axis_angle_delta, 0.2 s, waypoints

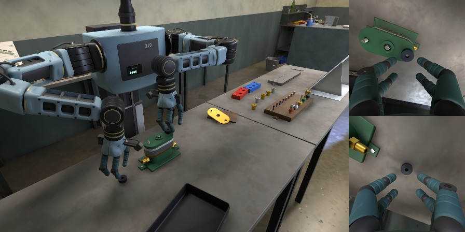R 315 -280 61, -10 -7 -99, 56 -83 0, 39, tips 18 -28 131, 19 27 131, -19 26 131, -19 -27 131. L 342 -45 140, 10 4 -99, -30 95 0, 38, tips 19 27 131, 19 -27 131, -19 -27 131, -19 27 131. Base. Camera 834 -503 554, -63 60 -49, 70 72 -2

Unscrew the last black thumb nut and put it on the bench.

right gripper: 3.9; thumb: 0.0 0.0 0.0; index: 0.0 0.0 0.0; middle: 0.0 0.0 0.0; ring: 0.0 0.0 0.0
left position: 0.0 0.0 -1.4; rotation: -0.07 -0.14 -0.99 2.5; gripper: 3.8; thumb: 0.0 -0.1 -0.1; index: 0.0 -0.1 -0.1; middle: 0.0 -0.1 -0.1; ring: 0.0 0.1 -0.1
base: 0.0 0.0 0.0
